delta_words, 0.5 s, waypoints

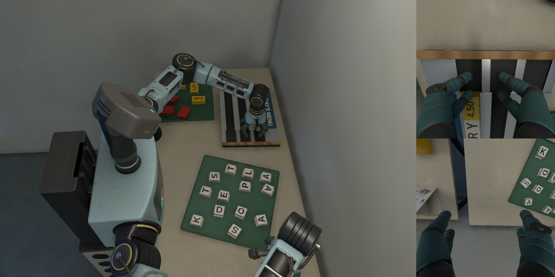R 183 860 244, 0 100 0, -8 0 100, 112, tips 19 -66 131, 19 66 131, -19 66 131, -19 -66 131. L 197 1124 889, 0 100 0, -100 0 -2, 43, tips 19 29 131, 19 -29 131, -19 -29 131, -19 29 131. Base. Camera 1162, 0 80 60, 100 0 0

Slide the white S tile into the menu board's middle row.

R right 0 tipaway 0t500500500i500500500m500500500r500500500 L left 26 up 40 near 29 tipnear 4 cw 17 tipleft 1 open 1t500501500i500500500m500499499r500500500 B500500500
